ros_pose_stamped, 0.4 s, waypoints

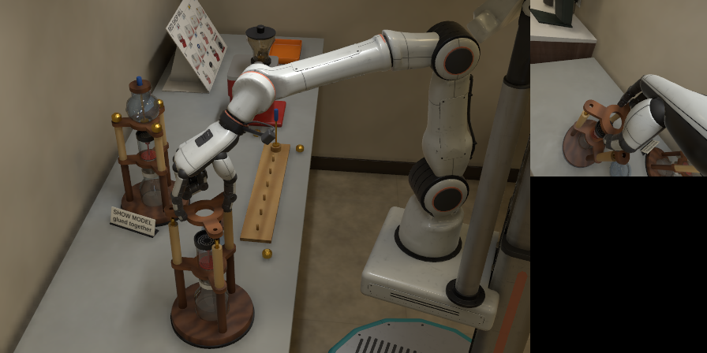R 509 357 346, -3 7 -100, 74 68 2, 52, tips 22 16 177, 22 114 178, 9 64 89, -14 61 79, -31 59 72. Base. Camera -57 1322 1244, 32 -74 -59, -92 -39 -1
pose: {position: {x: 0.5088, y: 0.3569, z: 0.3456}, orientation: {x: -0.401, y: -0.915, z: -0.025, w: 0.029}}
gripper: {position: 0.0521}
thumb: {thumb_x: 0.0217, thumb_y: 0.0159, thumb_z: 0.1768}
index: {index_x: 0.0217, index_y: 0.1142, index_z: 0.1782}
middle: {middle_x: 0.0088, middle_y: 0.0644, middle_z: 0.0886}
ring: {ring_x: -0.0143, ring_y: 0.0607, ring_z: 0.0793}
little: {little_x: -0.0312, little_y: 0.0591, little_z: 0.0720}
base: {forward: 0.0000, left: 0.0000, turn_left: 0.000}

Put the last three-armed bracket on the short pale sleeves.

pose: {position: {x: 0.5081, y: 0.3575, z: 0.3452}, orientation: {x: -0.403, y: -0.915, z: -0.011, w: 0.004}}
gripper: {position: 0.0370}
thumb: {thumb_x: 0.0228, thumb_y: 0.0331, thumb_z: 0.1757}
index: {index_x: 0.0230, index_y: 0.0979, index_z: 0.1771}
middle: {middle_x: 0.0089, middle_y: 0.0645, middle_z: 0.0885}
ring: {ring_x: -0.0148, ring_y: 0.0604, ring_z: 0.0796}
little: {little_x: -0.0307, little_y: 0.0591, little_z: 0.0720}
base: {forward: -0.0001, left: 0.0002, turn_left: 0.000}
